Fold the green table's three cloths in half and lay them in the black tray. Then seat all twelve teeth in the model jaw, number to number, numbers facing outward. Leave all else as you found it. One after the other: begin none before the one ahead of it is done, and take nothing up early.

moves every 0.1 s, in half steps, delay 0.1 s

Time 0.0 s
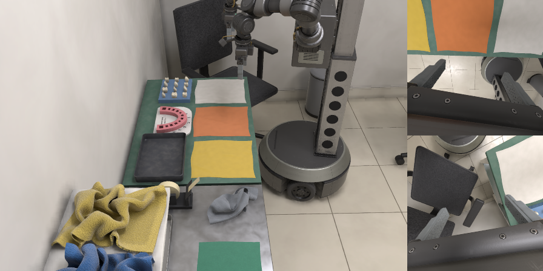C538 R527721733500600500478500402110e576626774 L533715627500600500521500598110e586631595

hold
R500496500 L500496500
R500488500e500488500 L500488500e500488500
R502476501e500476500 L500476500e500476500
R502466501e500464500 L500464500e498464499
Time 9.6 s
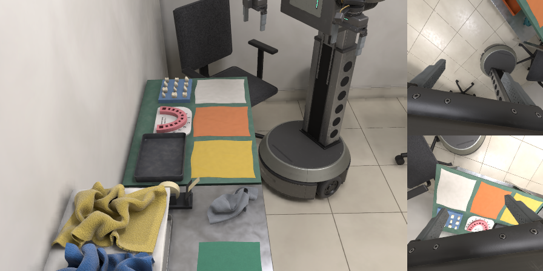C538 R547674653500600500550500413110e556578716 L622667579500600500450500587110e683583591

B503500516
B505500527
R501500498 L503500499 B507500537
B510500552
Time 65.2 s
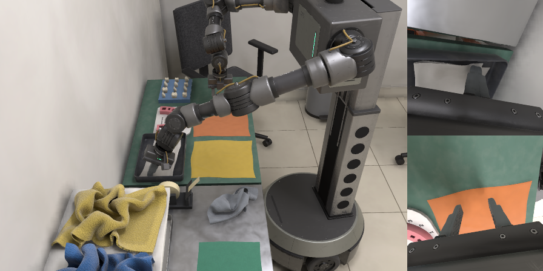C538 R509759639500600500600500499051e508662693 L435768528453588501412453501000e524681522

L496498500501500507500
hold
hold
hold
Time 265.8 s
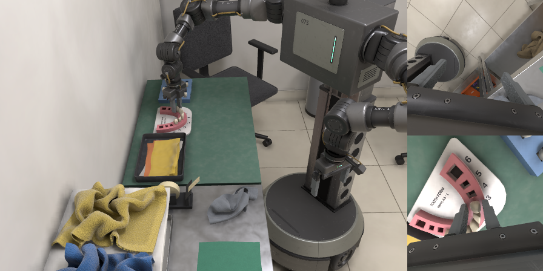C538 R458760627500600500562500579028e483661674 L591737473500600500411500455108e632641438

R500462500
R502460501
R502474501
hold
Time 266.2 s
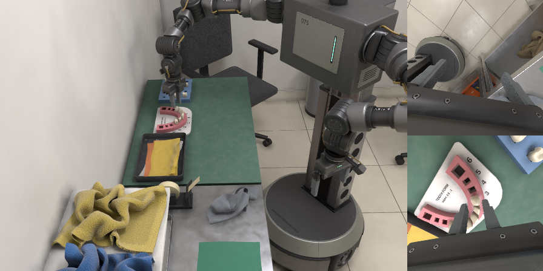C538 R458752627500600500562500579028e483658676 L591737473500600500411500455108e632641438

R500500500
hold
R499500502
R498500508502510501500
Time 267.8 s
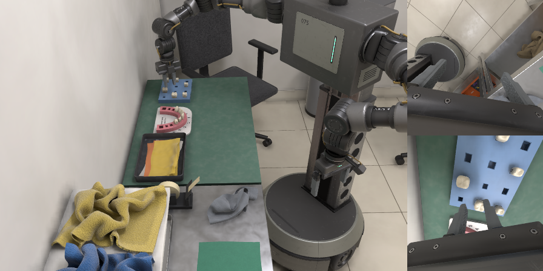C538 R447752673500600500593500538031e496656698 L591737473500600500411500455108e632641438

R478500592502524501503
R481498582502526501500
R485500568500526500500e501498498
R490502553500526500500e495500496
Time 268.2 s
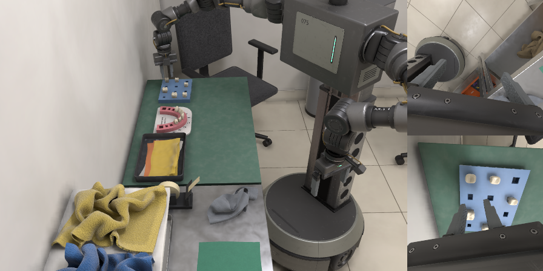C538 R443752691500600500598500520034e497656699 L591737473500600500411500455108e632641438

R491506538502524501500e495502493
R496510522502524501500
R497512510502524501500
R499512502500518500500
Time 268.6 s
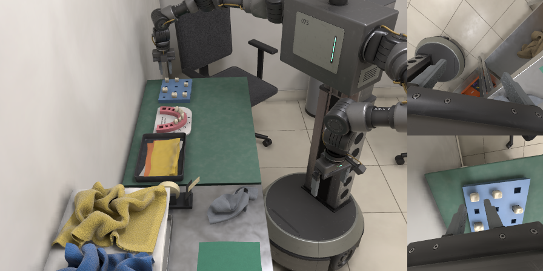C538 R441754698500600500600500502034e496657698 L591737473500600500411500455108e632641438

R498508499500510500500
R500504500
hold
hold
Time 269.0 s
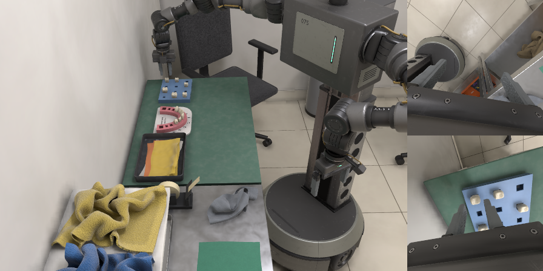C538 R441755699500600500600500495034e496658697 L591737473500600500411500455108e632641438

R501510498
R501520498
R500524500
R499522502
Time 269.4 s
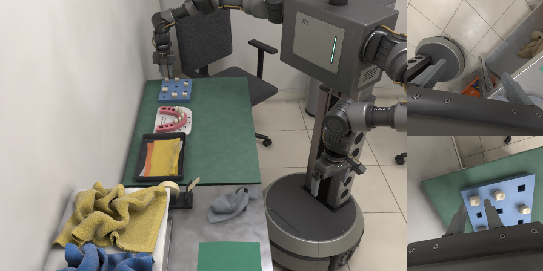C538 R441758698500600500600500495034e495659696 L591737473500600500411500455108e632641438

R500518500499500502500
R501516498
R502514501
R500514500
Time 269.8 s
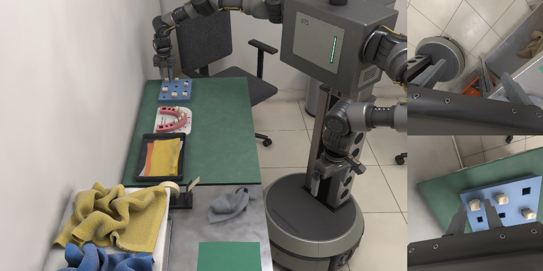C538 R441762698500600500600500495034e495661695 L591737473500600500411500455108e632641438

R500510500
R500506500
hold
hold
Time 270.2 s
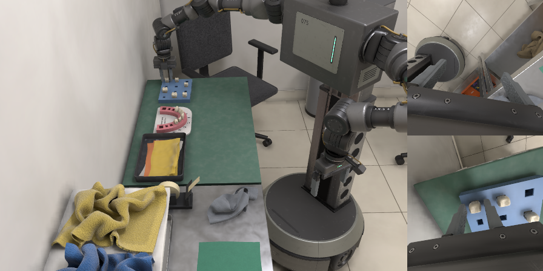C538 R441764698500600500600500495034e495662694 L591737473500600500411500455108e632641438

R500500500500498500491
hold
R500500500500500500500
hold
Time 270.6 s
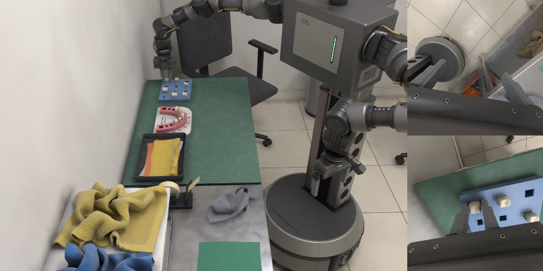C538 R441764698500600500600500496025e495662694 L591737473500600500411500455108e632641438

hold
R500500500500500500475
hold
hold
hold
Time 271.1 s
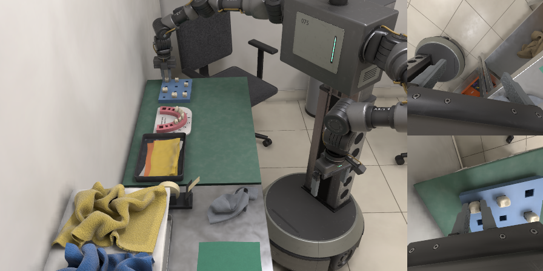C538 R441764699500600500600500496021e495662694 L591737473500600500411500455108e632641438

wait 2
R500498500
R500494500
R500488500
R500484500
R502480501
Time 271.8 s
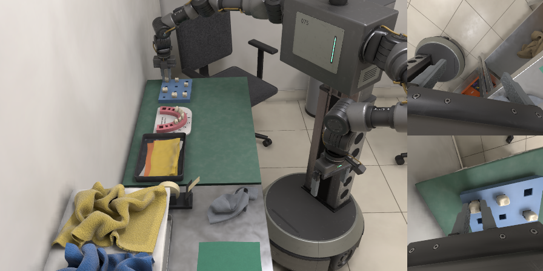C538 R441762699500600500600500496021e495661695 L591737473500600500411500455108e632641438

R503476499
R501472498
R500468500
R500466500
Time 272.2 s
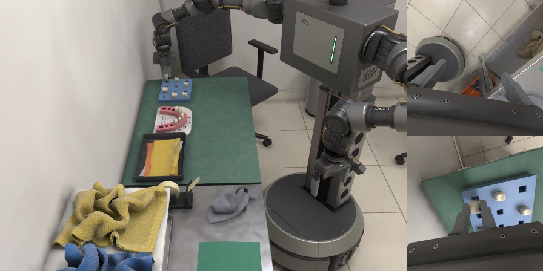C538 R441756699499600500600501496021e496658697 L591737473500600500411500455108e632641438

R500464500
R500464500
R500468500
R501480498
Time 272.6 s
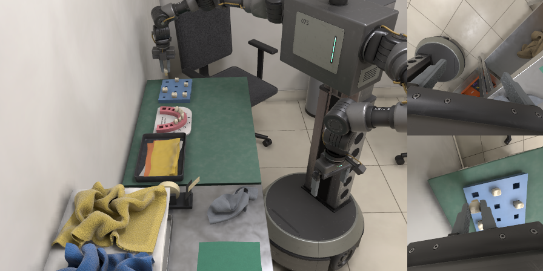C538 R441749698499600500600501496021e498656699 L591737473500600500411500455108e632641438

hold
hold
R499500502
hold
R501500498500498500500
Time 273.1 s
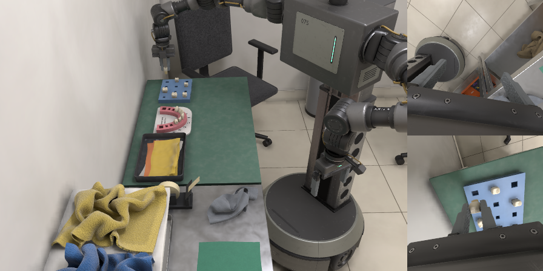C538 R441748699500600500600500496021e498655699 L591737473500600500411500455108e632641438

R501500494500486500500
R502500487500472500500
R503498475500464500500
R504498464500462500500
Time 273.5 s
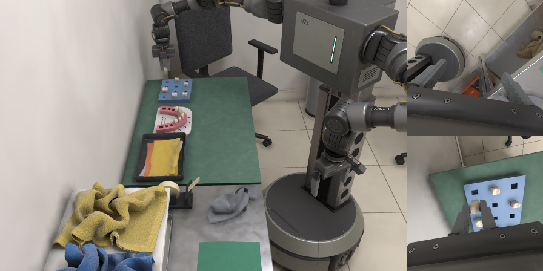C538 R441748697500600500600500510021e498655700 L591737473500600500411500455108e632641438

R505500452500462500500
R505500443500464500500
R508500433500464500500
R508500424500464500500
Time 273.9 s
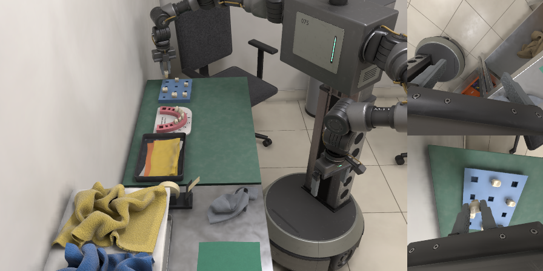C538 R443748686500600500593500536021e497655699 L591737473500600500411500455108e632641438

R508500418498464499500
R508498413498464499500e481492475
R511498408500464500500
R511500403500464500500
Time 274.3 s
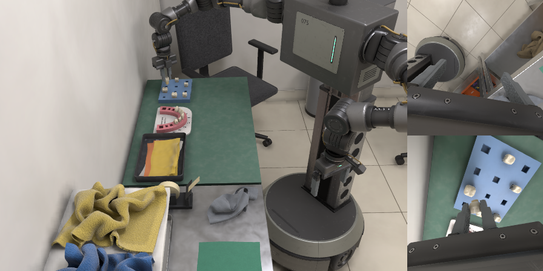C538 R445748668500600500580500560021e493654694 L591737473500600500411500455108e632641438

R511500399500462500500
R511498399500464500500
R511500399500464500500
R511500403500464500500
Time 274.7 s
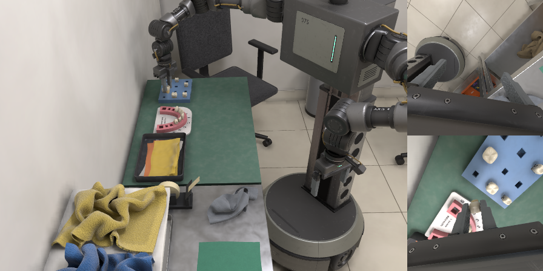C538 R447748647500600500561500579021e487655684 L591737473500600500411500455108e632641438

R511500403498464499500
R510500405498464499500e468498436
R509500407500462500500
R508498413500464500500
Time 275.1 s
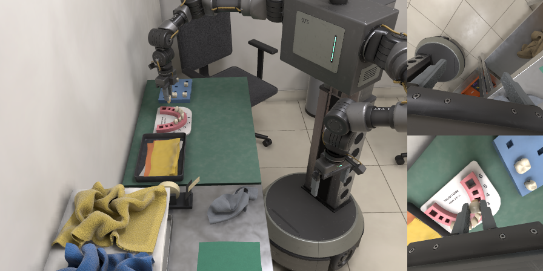C538 R450748626500600500537500593021e481655670 L591737473500600500411500455108e632641438

R509498420500464500500
R508500428500464500500
R508500437500462500500
R506502445500464500500
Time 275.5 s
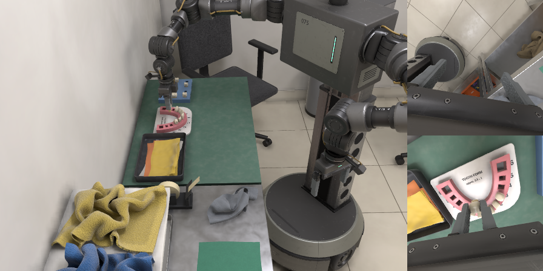C538 R452748610500600500511500599021e477656658 L591737473500600500411500455108e632641438

R505506456500464500500
R503512466500464500500
R502518481499462502500
R502522492499464502500
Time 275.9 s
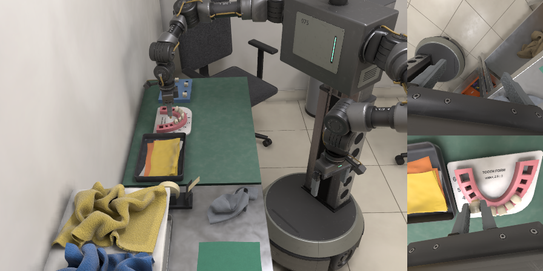C538 R453750601500600500484500599021e476657651 L591737473500600500411500455108e632641438

R501522498500466500500
R500520500500470500500
R500514500500482500500
R500510500
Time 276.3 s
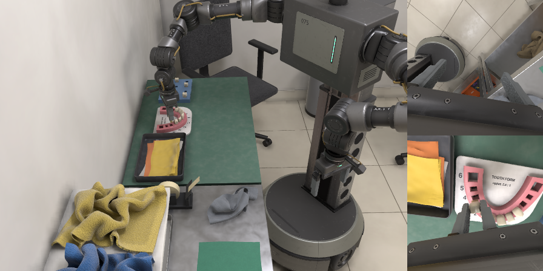C538 R453754601500600500461500592021e476658650 L591737473500600500411500455108e632641438

R500504500500498500500
hold
hold
hold
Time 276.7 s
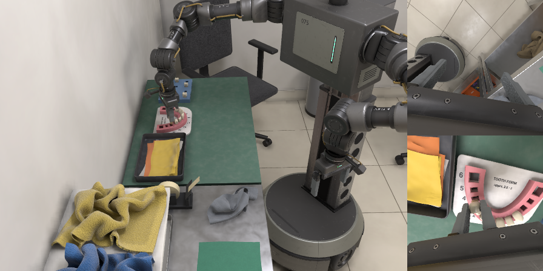C538 R453755601500600500460500592021e476659650 L591737473500600500411500455108e632641438

hold
R499504502
R497510501501502498500
R499510502
R500508500
hold
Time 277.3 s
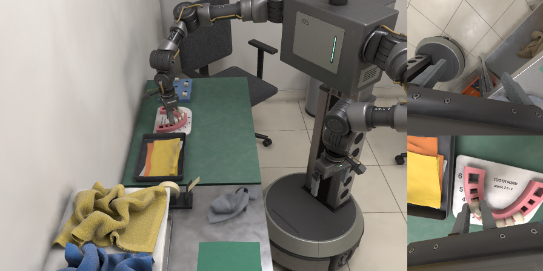C538 R452757601500600500461500592021e476660649 L591737473500600500411500455108e632641438

R500502500
hold
hold
hold
R500504500
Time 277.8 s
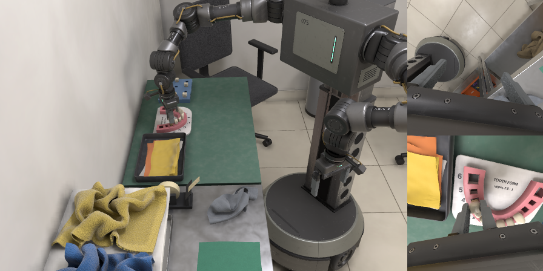C538 R452757601500600500461500592021e476660649 L591737473500600500411500455108e632641438

R500506500
R502508501
R500510500
R500510500
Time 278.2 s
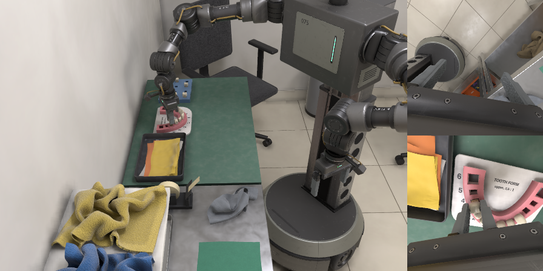C538 R452759601500600501461500592021e476661648 L591737473500600500411500455108e632641438

R500508500
R500508500
R500510500
R500510500
